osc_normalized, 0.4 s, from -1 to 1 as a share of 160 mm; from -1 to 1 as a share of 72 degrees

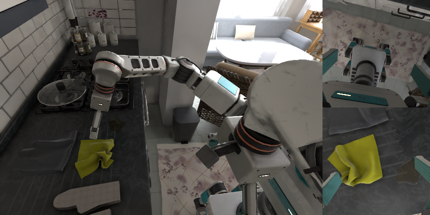R 771 -340 1026, 32 0 -95, -6 -100 -2, 144. L 420 -13 1151, 0 0 -100, 0 -100 0, 144. Camera 601 115 1529, -14 -71 -69, -99 14 6

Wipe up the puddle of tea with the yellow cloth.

[0.039, 0.062, -0.336, 0.005, 0.124, 0.000, -0.03, 0.000, 0.000, 0.000, 0.000, 0.000, 0.000, -1.00]
